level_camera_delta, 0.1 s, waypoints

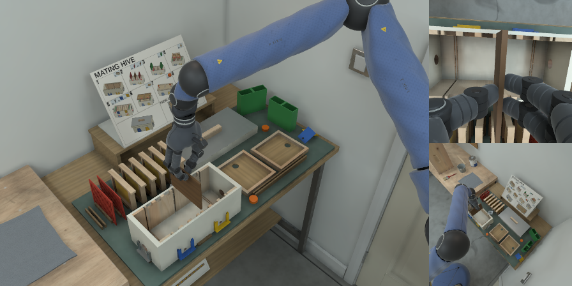R -97 912 900, -5 100 -7, -73 -8 -67, 1, tips 0 -12 176, 15 11 178, -15 11 178. Base. Camera 1189, -1 66 75, 100 1 0

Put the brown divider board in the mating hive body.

R497505500497500498499t500513494i500490496m500490496 B500500500
